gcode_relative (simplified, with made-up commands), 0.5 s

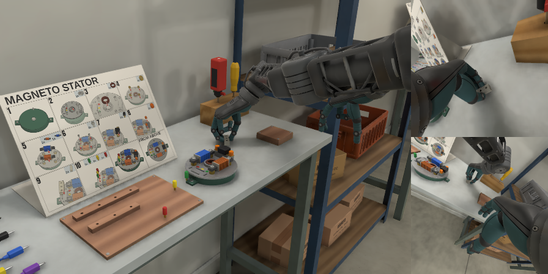R 384 -30 109, 0 0 -100, 100 0 0, 86, tips 15 -4 125, 24 97 125, 6 98 125, -10 40 66. L 696 89 19, 0 0 -100, -57 -82 0, 12, tips 14 -34 124, 23 -60 125, 6 -62 125, -10 -40 62. Base. Camera -139 861 529, 70 -58 -41, -63 -77 1

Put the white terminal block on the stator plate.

T1 G91 G1 X0.0 Y0.0 Z0.0 A0.0 B0.0 C0.0 S86.2
T2 G91 G1 X-1.8 Y2.2 Z45.1 A-0.1 B-0.2 C-1.3 S0.0
T2 M100 (thumb) 0.9 1.4 1.0
T2 M100 (ring) 0.0 -0.5 -1.6
